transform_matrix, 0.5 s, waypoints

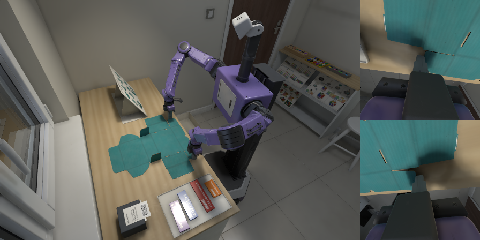R 408 -243 766, -1 11 -99, 15 -98 -11, 0. L 350 141 752, 0 2 -100, 15 -99 -2, 0. Base. Camera 653 797 1746, -22 -70 -69, -96 28 2
right matrix: 0.989 0.149 -0.014 0.408 0.150 -0.983 0.111 -0.243 0.003 -0.112 -0.994 0.766; gripper: 0.000
left matrix: 0.989 0.148 -0.004 0.350 0.148 -0.989 0.015 0.141 -0.002 -0.016 -1.000 0.752; gripper: 0.000
base: 0.000 0.000 0.000

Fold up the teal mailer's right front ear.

right matrix: 0.989 0.147 -0.023 0.399 0.149 -0.966 0.210 -0.194 0.009 -0.211 -0.977 0.808
left matrix: 0.989 0.147 -0.003 0.350 0.147 -0.989 -0.001 0.140 -0.003 0.001 -1.000 0.751
